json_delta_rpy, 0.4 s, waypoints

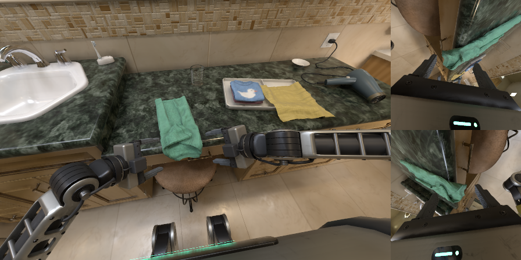R 354 -106 42, 49 55 -68, -73 -17 -66, 87. L 352 83 41, 55 -58 -60, 73 0 68, 87. Base. Head -8 50. Camera 116 -11 429, 64 -9 -77, -14 -99 0

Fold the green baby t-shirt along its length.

{"right": {"position": {"x": -5.8, "y": 6.0, "z": -4.3}, "rotation": {"roll": 1.7, "pitch": -8.1, "yaw": 0.9}, "grip": 0.85}, "left": {"position": {"x": -5.5, "y": -1.2, "z": -5.6}, "rotation": {"roll": 0.2, "pitch": -8.0, "yaw": 0.1}, "grip": 0.85}, "base": {"forward": 0.0, "left": -0.1, "turn_left": 0.0}, "head": {"pan": -0.1, "tilt": 0.1}}
